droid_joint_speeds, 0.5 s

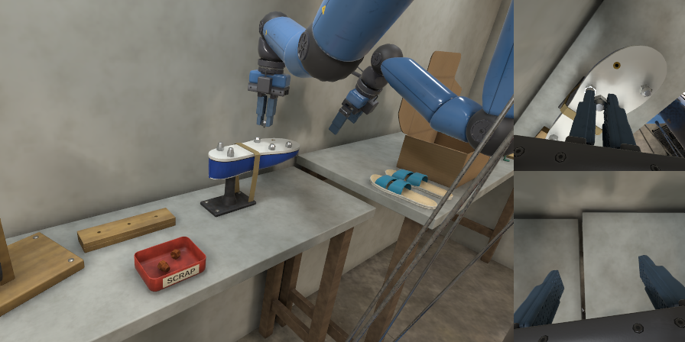R joints 25 -10 122 0 -84 156, 432 -383 193, 43 -21 -88, -7 -98 20, 94. L joints -37 40 60 0 -101 146, 543 -135 208, 0 1 -100, -95 -32 0, 15. Torso joints 760. Camera 36 544 431, 55 -73 -40, -77 -64 10

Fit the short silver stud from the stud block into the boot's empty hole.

[0.00, 0.00, 0.00, 0.00, 0.00, 0.00, 0.00, -0.11, 0.17, -0.43, 0.01, 0.26, 0.20, 1.00, 0.000]
